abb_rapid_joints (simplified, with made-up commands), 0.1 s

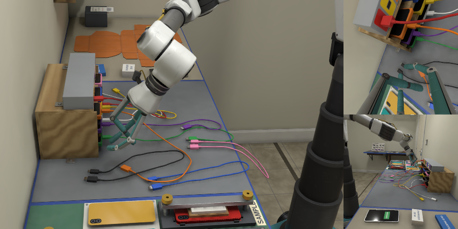R joints 63 23 -72 73 -150 82 81, 720 -142 949, 48 -30 -82, -70 43 -57, 46, tips 0 53 155, 16 9 200, -16 9 200. Torso joints 521. Base. Camera 1068 762 1596, -44 -74 -50, -87 48 5
MoveAbsJ [62.7,23.2,-72.2,73.1,-150.2,81.9,80.8], v10, fine, tool0;
g_MoveTo 46.4;
Set_thumb [0.0,53.1,154.5];
Set_index [15.5,8.7,199.6];
Set_middle [-15.7,8.5,199.5];
Set_torso [520.6];
Set_base [0.0,0.0,0.0];

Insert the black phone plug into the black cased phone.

MoveAbsJ [62.3,21.8,-75.6,69.2,-150.4,78.5,83.6], v200, fine, tool0;
g_MoveTo 46.7;
Set_thumb [0.0,53.5,154.5];
Set_index [15.9,9.1,199.7];
Set_middle [-16.0,8.3,199.4];
Set_base [-0.1,0.2,0.0];
